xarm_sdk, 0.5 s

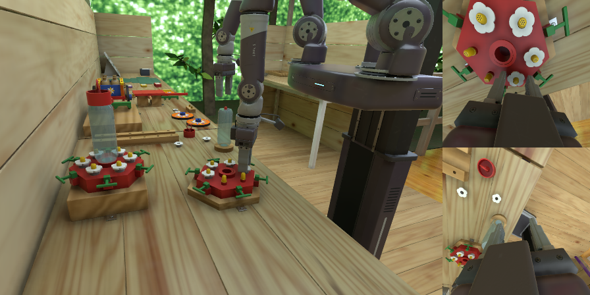R 320 -383 211, -1 0 -100, -73 -68 1, 56. L 341 48 72, 1 0 -100, -44 -90 0, 44. Base. Camera 564 735 405, -20 -91 -37, -98 20 4
right.set_servo_cartesian([319.8, -383.2, 210.9, 179.4, 0.5, -47.1])
right.set_gripper_position(504)
left.set_servo_cartesian([341.5, 47.8, 71.9, -180.0, -0.3, -26.3])
left.set_gripper_position(395)
base.move(0.0, 0.0, 0.0)

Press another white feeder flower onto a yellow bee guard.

right.set_servo_cartesian([418.4, -341.7, 134.1, 179.7, 0.4, -67.3])
left.set_servo_cartesian([342.9, 55.9, 168.3, -180.0, -0.4, -19.4])
base.move(0.1, 0.0, 0.0)
